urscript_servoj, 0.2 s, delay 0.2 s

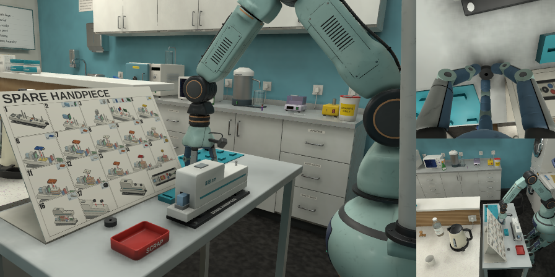R joints -7 27 111 -2 35 -42, 443 52 13, -1 0 -100, 65 76 -1, 22, tips 0 -18 147, 17 10 147, -17 9 147. Torso joints 278. Base. Camera -75 800 327, 53 -82 -22, -83 -55 4
servoj([-0.1137, 0.4703, 1.9294, -0.0285, 0.6161, -0.7336])
rq_move(216)
set_thumb([0.000, -0.018, 0.147])
set_index([0.017, 0.010, 0.147])
set_middle([-0.017, 0.009, 0.147])
set_torso([0.278])
set_base([0.000, 0.000, 0.0000])

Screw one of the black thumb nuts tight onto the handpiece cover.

servoj([-0.1138, 0.4647, 1.9292, -0.0286, 0.6220, -0.7335])
rq_move(246)
set_thumb([0.000, -0.007, 0.142])
set_index([0.005, 0.003, 0.140])
set_middle([-0.004, 0.002, 0.140])
